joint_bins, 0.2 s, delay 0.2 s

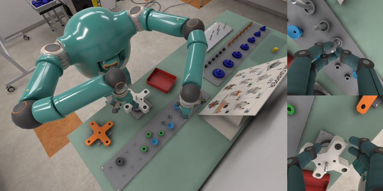R joints 119 58 -70 114 -77 94 43, 434 -85 125, -1 -1 -100, -76 -65 1, 54, tips 0 -36 146, 12 35 147, -12 35 147. L joints 124 49 -94 74 -77 88 17, 596 151 60, -5 14 -99, 83 -54 -12, 0, tips 0 7 145, 12 -11 147, -12 -2 144. Torso joints 372. Base. Camera 745 -158 756, -43 25 -87, 57 82 -5

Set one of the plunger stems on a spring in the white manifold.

124 132 131 120 126 130 86 111 128 128 128 128 128 128 128 128 128 128 128 128 128 128 128 128 1 128 128 128 128 128 128 128 128 128 128 128 128 128
